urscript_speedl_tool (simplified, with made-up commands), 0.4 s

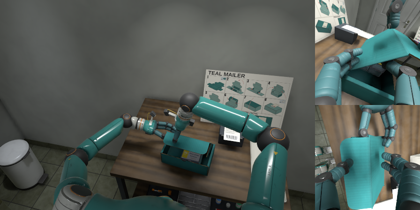R 45 794 724, -17 96 24, 37 -17 91, 60, tips 0 -40 146, 12 38 147, -12 38 146. L 29 863 790, 96 21 -20, -14 -28 -95, 34, tips 0 29 145, 12 -18 146, -12 -25 147. Base. Camera 1791, -4 65 76, 100 6 0

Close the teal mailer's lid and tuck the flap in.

right: speedl(in_tool([-0.017, 0.016, 0.070, -0.23, 0.01, -0.05]), a=5)
right: rq_move(121)
right: set_thumb([0.000, 0.003, -0.001])
right: set_index([0.000, 0.000, 0.000])
right: set_middle([0.000, 0.000, 0.000])
left: speedl(in_tool([0.000, 0.000, 0.000, 0.00, 0.00, 0.00]), a=5)
left: rq_move(221)
left: set_thumb([0.000, -0.006, 0.000])
left: set_index([0.000, 0.004, 0.000])
left: set_middle([0.000, 0.005, 0.000])
set_base([0.000, 0.000, 0.000])
